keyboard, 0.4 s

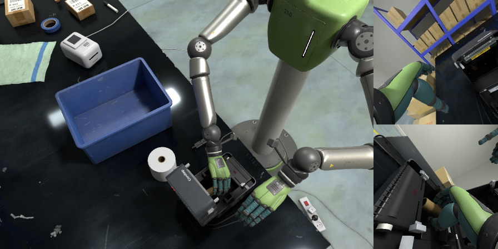R 97 1170 423, -16 90 -40, 45 -30 -84, 43, tips 15 18 124, 21 76 125, 4 76 125, -12 77 122, -27 79 109. L 174 929 270, -30 93 -22, 74 37 56, 96, tips 15 12 123, 21 -105 124, 4 -106 126, -13 -106 122, -28 -105 102. Camera 1225, -2 85 52, 100 3 0

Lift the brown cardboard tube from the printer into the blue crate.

R> f1 x8 thumb 0 6 0 index 0 -5 0 middle 0 -5 0 ring 0 -6 0 little 0 -5 0
